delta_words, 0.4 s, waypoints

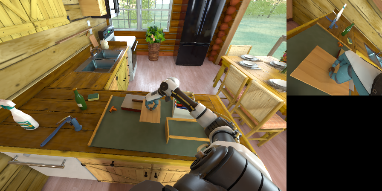R 53 553 517, 0 100 0, -99 0 14, 7, tips 16 31 124, 16 62 126, 6 45 63, -10 42 56, -22 41 51. Base. Head -36 40. Camera 1518, 0 65 76, 100 0 0

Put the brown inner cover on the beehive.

R right 143 up 38 away 49 cw 3 close 7t501510497i501490497m500499500r500500500l500500500 B500500500 E500500
